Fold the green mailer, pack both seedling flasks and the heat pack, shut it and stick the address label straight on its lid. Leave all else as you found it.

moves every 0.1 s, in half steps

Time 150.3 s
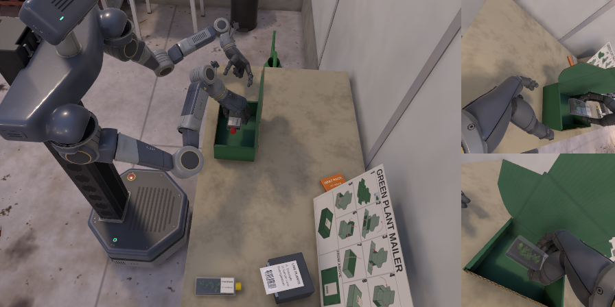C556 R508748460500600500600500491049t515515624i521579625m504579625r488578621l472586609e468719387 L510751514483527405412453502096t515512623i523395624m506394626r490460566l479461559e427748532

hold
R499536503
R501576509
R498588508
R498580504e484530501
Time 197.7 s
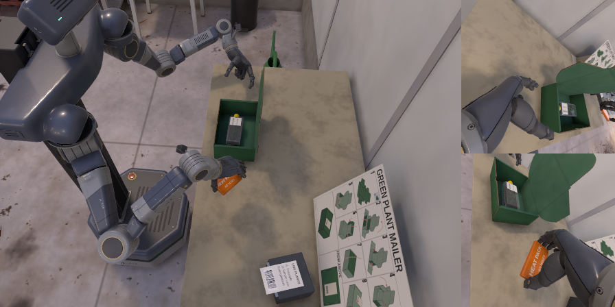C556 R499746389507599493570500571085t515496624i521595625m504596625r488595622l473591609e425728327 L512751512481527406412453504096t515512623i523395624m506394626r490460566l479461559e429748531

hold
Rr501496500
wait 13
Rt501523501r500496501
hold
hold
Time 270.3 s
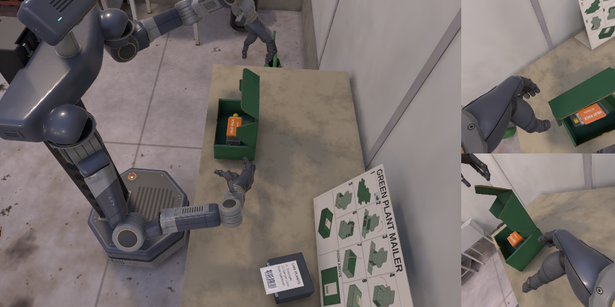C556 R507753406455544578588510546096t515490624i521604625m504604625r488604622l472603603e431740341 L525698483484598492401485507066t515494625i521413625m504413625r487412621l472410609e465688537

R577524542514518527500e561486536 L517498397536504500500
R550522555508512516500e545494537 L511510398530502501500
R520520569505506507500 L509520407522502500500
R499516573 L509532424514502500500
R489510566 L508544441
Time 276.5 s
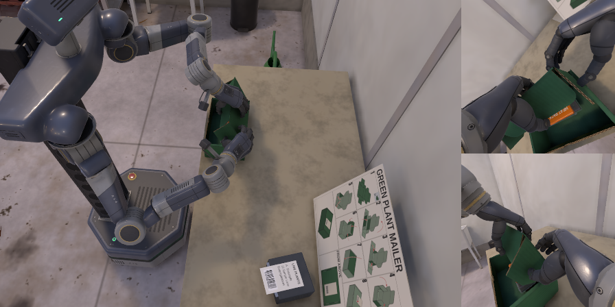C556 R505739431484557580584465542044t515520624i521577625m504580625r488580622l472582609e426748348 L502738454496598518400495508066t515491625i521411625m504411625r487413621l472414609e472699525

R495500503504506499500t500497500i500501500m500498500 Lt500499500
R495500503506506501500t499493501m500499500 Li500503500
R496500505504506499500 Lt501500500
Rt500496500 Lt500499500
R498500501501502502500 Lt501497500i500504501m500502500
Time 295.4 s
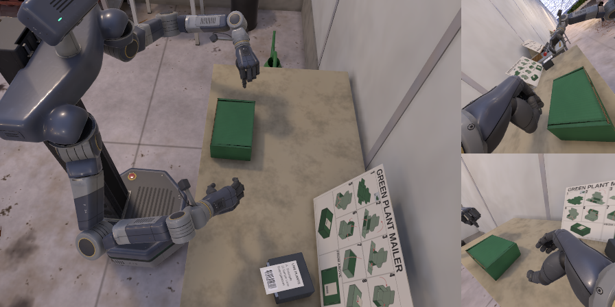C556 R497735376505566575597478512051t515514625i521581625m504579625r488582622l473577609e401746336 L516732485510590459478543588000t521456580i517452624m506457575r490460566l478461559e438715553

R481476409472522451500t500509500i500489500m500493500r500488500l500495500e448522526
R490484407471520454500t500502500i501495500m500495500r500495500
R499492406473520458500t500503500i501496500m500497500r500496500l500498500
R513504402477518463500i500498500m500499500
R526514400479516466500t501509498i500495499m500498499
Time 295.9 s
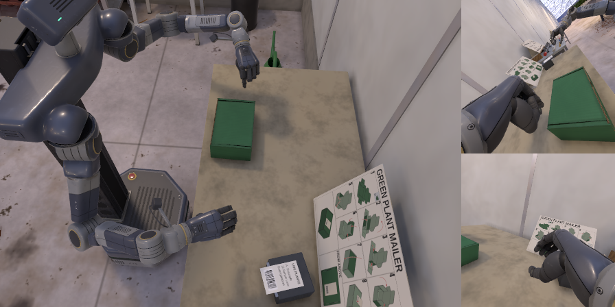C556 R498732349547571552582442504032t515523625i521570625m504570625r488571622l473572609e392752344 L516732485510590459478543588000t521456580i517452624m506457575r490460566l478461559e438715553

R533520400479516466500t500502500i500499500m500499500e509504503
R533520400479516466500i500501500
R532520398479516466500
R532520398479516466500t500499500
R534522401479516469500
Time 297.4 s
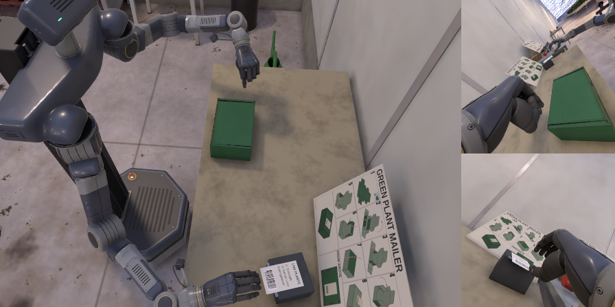C556 R518750308585550519548413511030t515525624i521569625m504569625r488570622l473572609e407751344 L516732485510591459478543588000t521456580i517452624m506457575r490460566l478461559e438715553

R531542517t500501500i500501500m500499500
R532530515i500499500
R535518512i500499500
R534512511t500499500i500499500
R521504505
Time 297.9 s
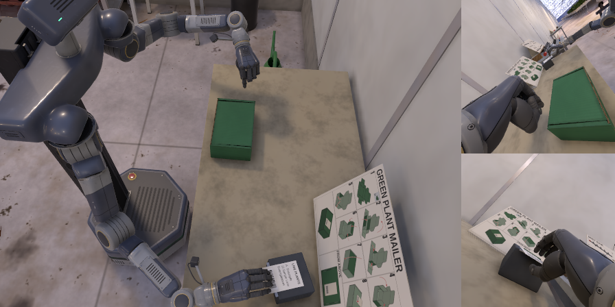C556 R528758312585550519548413511027t515526624i521568625m504568625r488569622l473571609e414751345 L516732485510591459478542588000t521456580i517452624m506457575r490460566l478461559e438715553

hold
hold
Rt500504500i500496500m500496500r500495500l500496500
Rt500505500m500495500l500495500
Ri500495500m500495500r500494500l500495500
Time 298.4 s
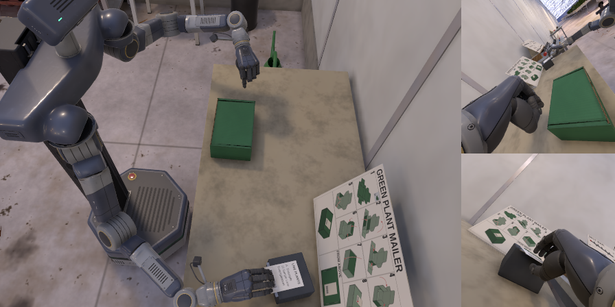C556 R529758312585550519548413511022t515528624i521565625m504565625r488565622l472568609e415750345 L516732485510591459478543588000t521456580i517452624m506457575r490460566l478461559e438715553

Rt500504500i500495500m500495500r500494500l500495500
Rt500504500i500495500m500495500r500494500l500495500
Rt500504500i500495500m500495500r500494500l500495500
Rt500504500i500495500m500495500r500494500l500495500
Rt500504500i500495500m500495500r500494500l500495500
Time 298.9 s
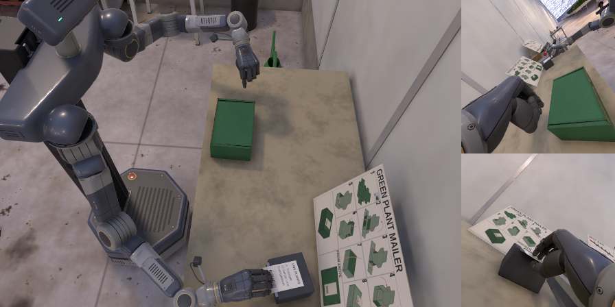C556 R529758312585550519548413511008t515534624i521557625m504557625r488556622l472560609e415750345 L516732485510591459478543588000t521456580i517452624m506457575r490460566l478461559e438715553

Rt500504500i500495500m500495500r500495500l500494500
Rt500504500i500495500m500499500l500495500
R498500501t500505500i500499500
Rt500502499i500497499m500498499r500498499l501496500
Rt501510496i499493497m500495498r500497499l501496500
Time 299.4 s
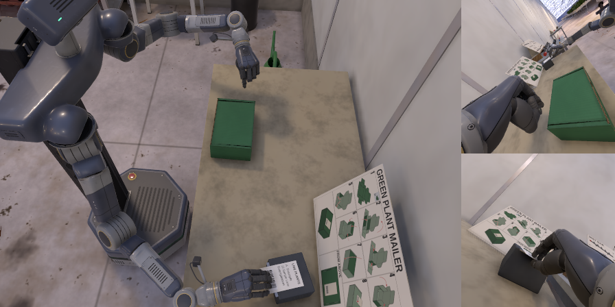C556 R529758312585549518548413511003t515537625i521554626m504555626r488552623l472553609e415750345 L516732485510591459478543588000t521456580i517452624m506457575r490460566l478461559e438715553

Rt502517493i499489495m500493497r500496498
Rt502522491i499487495m501493497
R498500501t502519492m501492496r501495498
R497480499t502518493
R494456499i498488495m500493497e486496490
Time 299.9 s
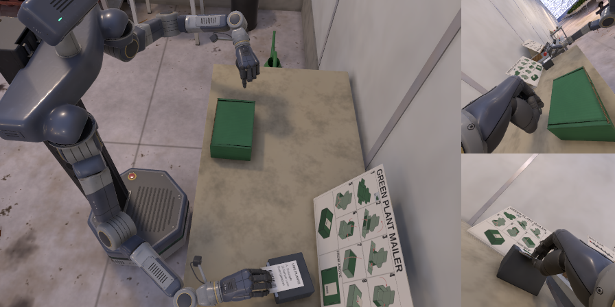C556 R529756312585549519548413511000t515540623i522552625m504552625r487551622l473550609e414750345 L516732485510591459478543588000t521456580i517452624m506457575r490460566l478461559e438715553

R490432500m500495498e482494484
R487418499
R489410505499502503500t503513495i499490495r500499500
R491410518496502505500t502510496i500491496m500497498r500501500
R492430556493504512500e469496487
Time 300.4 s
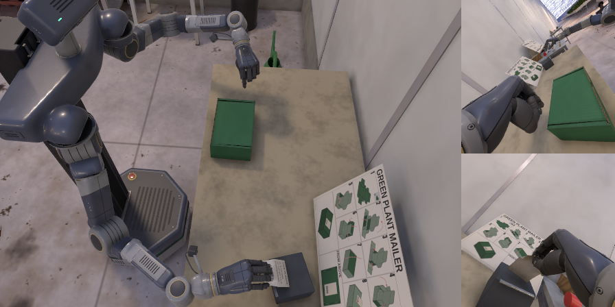C556 R527735314584552517551414511000t515542623i521552625m504551625r488548621l473550609e409749341 L516732485510591459478543588000t521456580i517452624m506457575r490460566l478461559e438715553

R494454591489508520500m500497499e462500490
R493464607487510521500e467494486
R494466608486508519500t503513495i498490495m501496498
R494470608487508521500t503515494i498489495
R491472608489508520500i498488495m501495497r500499500
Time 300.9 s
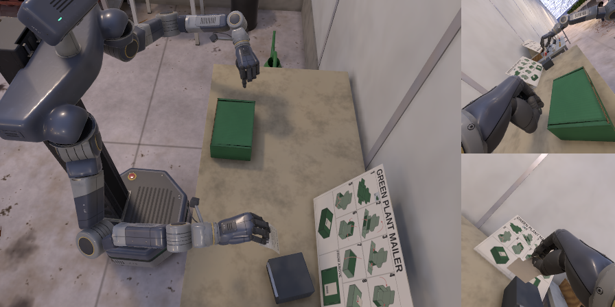C556 R525726340573568504567428516000t515542623i521552625m504551625r488549621l473550609e403747337 L516732485510591459478543588000t521456580i517452624m506457575r490460566l478461559e438715553

R486480607494508516500t503516494
R478488607498510511500
R476492606500510510500
R474494605500508510500
R476494603500508510500
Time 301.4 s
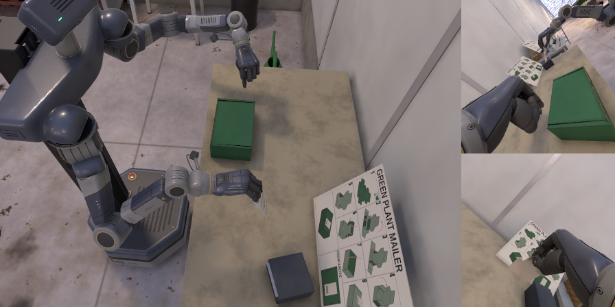C556 R520723370564576496576436512000t514542623i521552625m505551625r488548621l473550609e413751346 L516732485510591459478543588000t521456580i517452624m506457575r490460566l478461559e438715553

R474494605500508510500e557496524
R472496604499508506500t504515494i499487494m500496498r500499499e554496529
R469500604498508501500e546504539
R464504604499508496500e535510548
R461506602499508491500e525512551 L497498499
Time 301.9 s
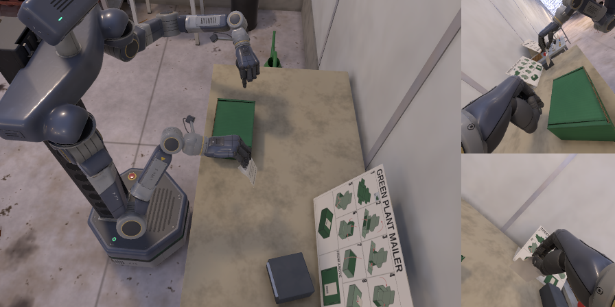C556 R513723398562578491579439507000t514542623i520552625m504551625r488548620l473550609e425753356 L516732485510591459478542588000t521456580i517452624m506457575r490460566l478461559e438715553

R458508601499506488500e523510552
R459510600499506488500e531506552
R459510600499508488500e538498556
R462508601499508488500
R468516602499504481500
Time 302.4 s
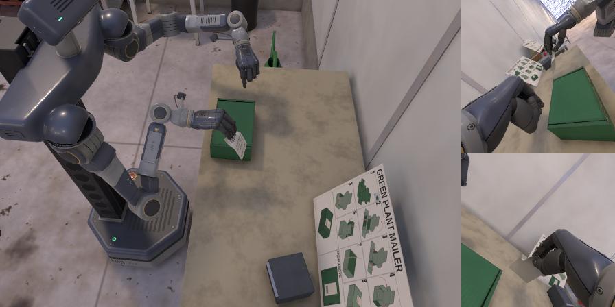C556 R502725426569571486572431501000t514542623i520552625m504551625r488548620l473550609e434753371 L516732486510591459478543588000t521456580i517452624m506457575r490460566l478461559e438715553

R475526602497500471500e512500543
R479534601497496463500t505512495i500488495m500497499e511498534
R484538598496494459500t505509497i500490496m500498499e514496534
R490550577496494459500e506500527
R492560552497496463500r500501501e499502516
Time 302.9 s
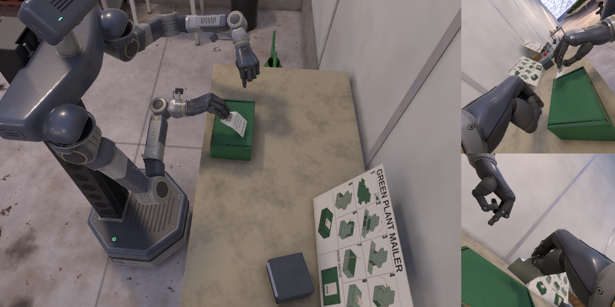C556 R499734453589544486545411506000t515542623i521552625m504551625r488548620l473550609e437753381 L516732486510590459478543588000t521456580i517452624m506457575r490460566l478461559e438715553

R488560528498496479500m500498499
R483554514500498500500t504511496i499490496 L497498495
R482546505502502518500t504510496r500499500 L487508470e500500500
R484540501503504529500t504509497i499491496 L477516448
R487526499501502523500i498490496m500497499l500499500 L481512457
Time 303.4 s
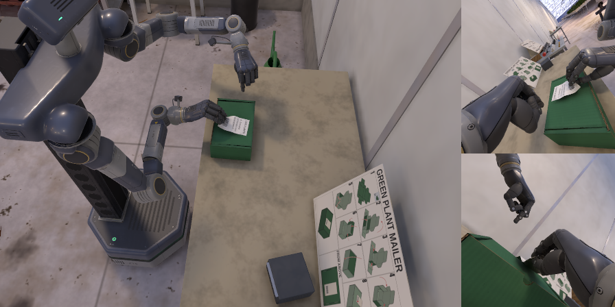C556 R495748457588546486547412505000t515542623i522551625m504552625r488548621l473549609e433755384 L514734480510591459478542588000t521456580i517452624m506457575r490460566l478461559e437716553

hold
hold
L499498498
hold
hold
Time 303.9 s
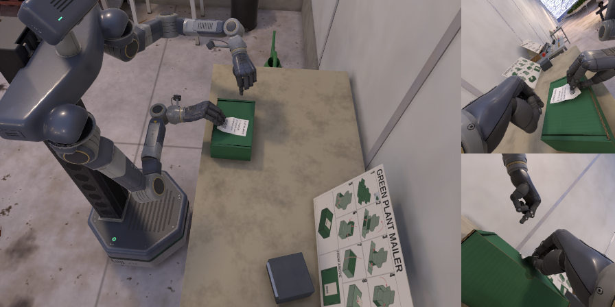C556 R494749457586549486551414505000t515541623i521551625m504551625r488548621l473549609e433756385 L513735478510590459478543588000t521456580i517452624m506457575r490460566l478461559e437716553

hold
hold
hold
R507482495500496486500
R513468494499492474500
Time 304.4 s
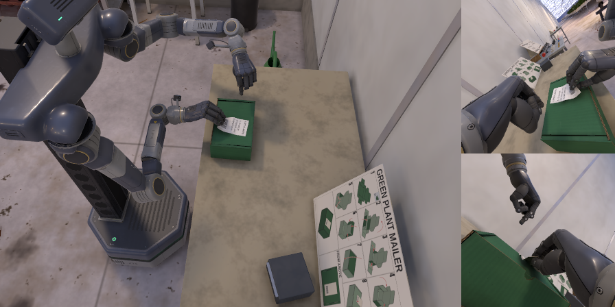C556 R495748457588546487547412506000t515541624i521551625m504551625r488548621l473549609e433755384 L513735478510590459478543588000t521456580i517452624m506457575r490460566l478461559e437716553

R510470493500488478500t503511496m500499499r500499500
R501480494499486488500
R495494496499488496500 L496496498
R491508497499490503500
R486524497500496517500 L497498499
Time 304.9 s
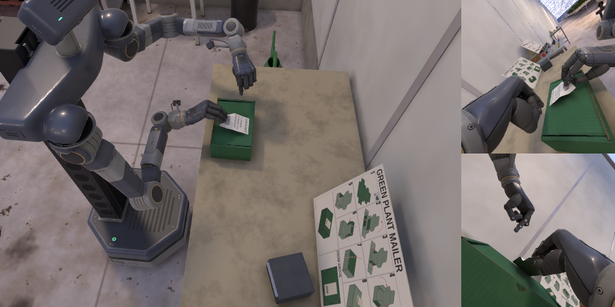C556 R496744457593537496538408511000t515541623i521551625m504551625r488547621l473549609e432756377 L513734478510590459478543588000t521456580i517452624m506457575r490460566l478461559e437716553

R484532499501502526500e487508506
R487522499501502519500
R493506497500502507500
R499500498499500503500
R499500498
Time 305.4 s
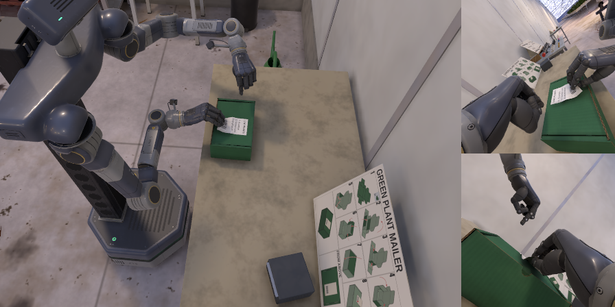C556 R494749457587549495550414510000t515541623i520551625m504551625r488547621l473549609e430757378 L513734478510590459478543588000t521456580i517452624m506457575r490460566l478461559e437716553

hold
L499502491
L505516461
L509532428e531510479
L512540412e540510473
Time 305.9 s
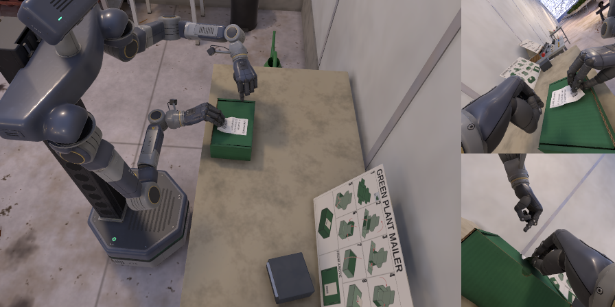C556 R494749457587550495550414511000t515541623i520551625m504551625r488547621l473549609e430757377 L514738470510591459478543588000t521456580i517453624m506457575r490460566l478461559e440718551

L511540413
L508544429
L505546451
L502544474
L499540491e498518489
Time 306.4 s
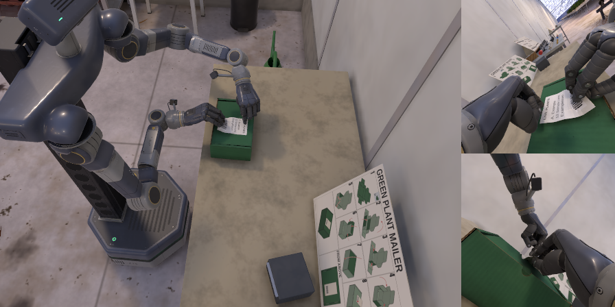C556 R494749457587550495550414511000t515541623i520551625m504551625r488547621l473549609e430757378 L517750454510591459478542588000t521456580i517452624m506457575r490460566l478461559e447724543

L499534498
L497524499
L497520499i500499500
Rt503512495i499489495r500498499
Rt503514494i499488494m501497499 Li500499501
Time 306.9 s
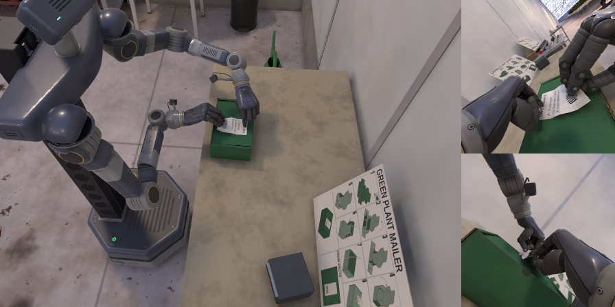C556 R494750457587549495550414511000t515541623i520551625m504552625r487547621l473549609e430757377 L517753454511590457478544587000t521456580i517451625m506457575r490460566l478461559e446726543

Rt503512495i500489495 Li499497501
Rt502508498i500492497m500499500
Rt501503499i500497499r500499500 Li500499500
Rt500499500i499501500m499501500r500501500l500501500
Rt500498500i499502500m500502500r500503500l500502500 Li500499500
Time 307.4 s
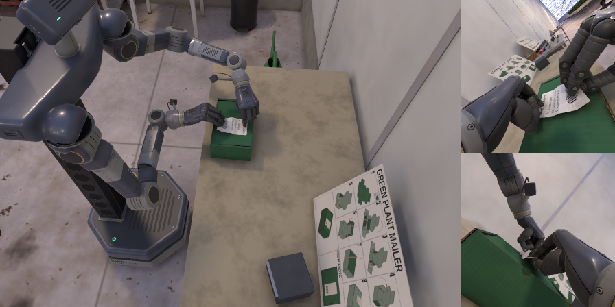C556 R494750457587550495550414511000t515540624i520551625m504552625r487547621l473549609e430757377 L517753454511590457478544587000t521456580i517450625m506457575r490460566l478461559e446726543

Rt500497500i500504500m500504500r500504500l500504500 Li500504499
Rt500496500i500505500m500505500r500505500l499505500
Rt500491500i500509500m500508500r500509500l499513501 Li500499500
Rt500491500i500507500m500507500r501508500l500510500 Li500502499
Rt500492500i501505500r500509500 Li500501499
